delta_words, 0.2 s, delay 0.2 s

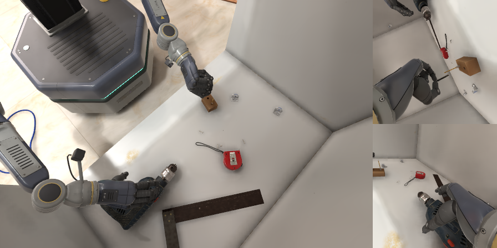R -155 629 38, 32 89 32, 93 -23 -28, 96, tips 15 -12 123, 21 106 124, 4 106 125, -13 107 122, -28 104 102. L 86 607 349, 92 34 -19, 21 -2 98, 0, tips 18 -37 106, 20 -52 108, 7 -45 63, -10 -43 56, -22 -41 51. Camera 828, -2 94 33, 100 2 0

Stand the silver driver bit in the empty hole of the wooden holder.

R right 0t500500500 L left 5 down 10 away 2 tipnear 2 tipright 9t500494496i500504497m500500500r500501500l500500500
